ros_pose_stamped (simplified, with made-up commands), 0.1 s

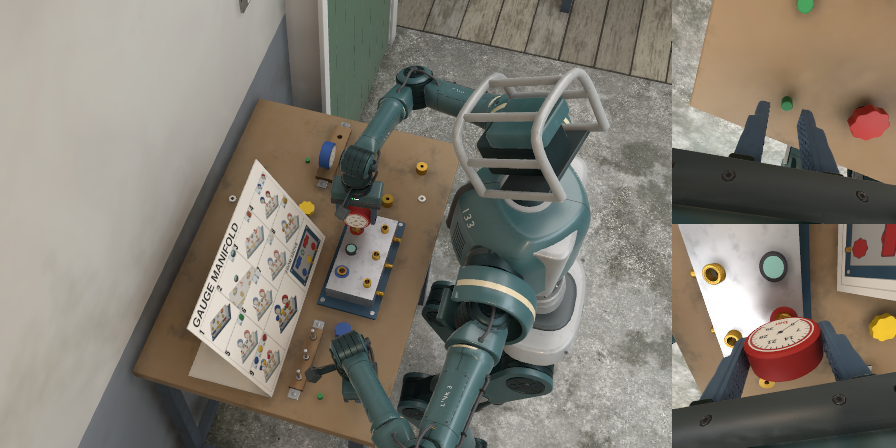R 377 -58 103, 0 0 -100, 99 12 0, 65. L 256 320 38, -11 -3 -99, 26 -97 0, 28. Base. Camera 80 984 1784, 17 -51 -85, -95 -30 -1
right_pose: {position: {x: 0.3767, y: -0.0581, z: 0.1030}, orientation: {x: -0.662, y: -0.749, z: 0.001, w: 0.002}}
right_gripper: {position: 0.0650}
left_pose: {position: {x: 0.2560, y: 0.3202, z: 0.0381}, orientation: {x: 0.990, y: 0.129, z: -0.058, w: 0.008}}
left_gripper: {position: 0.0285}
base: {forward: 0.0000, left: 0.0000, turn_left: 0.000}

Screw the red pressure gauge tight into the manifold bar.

right_pose: {position: {x: 0.3777, y: -0.0573, z: 0.1040}, orientation: {x: -0.704, y: -0.711, z: -0.002, w: 0.004}}
right_gripper: {position: 0.0556}
left_pose: {position: {x: 0.2560, y: 0.3201, z: 0.0380}, orientation: {x: 0.990, y: 0.129, z: -0.058, w: 0.008}}
base: {forward: -0.0001, left: 0.0001, turn_left: 0.000}
